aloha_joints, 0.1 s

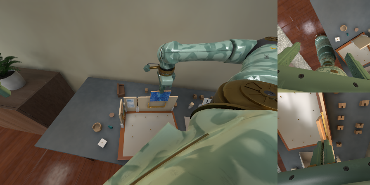R joints 86 90 -89 134 117 -104 26, 296 -380 253, -1 -2 -100, 77 -64 0, 5. L joints 134 32 -110 97 158 -109 94, 435 152 471, 0 0 -100, 0 -100 0, 110. Torso joints 414. Base. Head -41 49. Camera 102 -51 649, 50 -43 -75, -65 -76 0
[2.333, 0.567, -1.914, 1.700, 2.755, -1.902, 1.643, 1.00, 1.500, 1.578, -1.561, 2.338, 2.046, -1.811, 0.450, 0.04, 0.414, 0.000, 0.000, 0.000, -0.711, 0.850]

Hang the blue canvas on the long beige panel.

[2.332, 0.568, -1.914, 1.701, 2.755, -1.902, 1.642, 1.00, 1.463, 1.553, -1.586, 2.313, 1.970, -1.738, 0.412, 0.00, 0.414, 0.000, 0.000, 0.000, -0.711, 0.850]
